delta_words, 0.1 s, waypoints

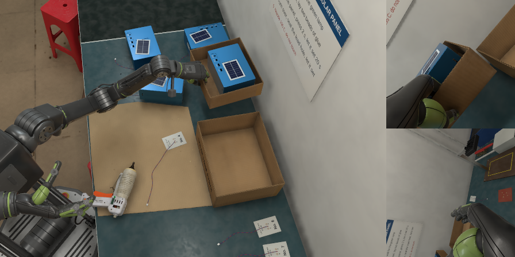R -256 849 324, 69 -10 72, 69 41 -60, 96, tips 15 -12 123, 21 106 124, 4 106 126, -13 107 122, -28 103 103. L 81 1175 882, 26 93 26, -95 30 -10, 0, tips 16 -39 124, 21 -53 125, 4 -52 124, -13 -50 122, -29 -50 110. Camera 2083, 4 87 49, 100 -4 0

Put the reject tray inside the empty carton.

R right 0 tipaway 0t500500500i500500500m500500500r500500500l500501499 L left 1 away 1 tipright 1 open 1t502470485i498517492m501505497r501504498l500501500
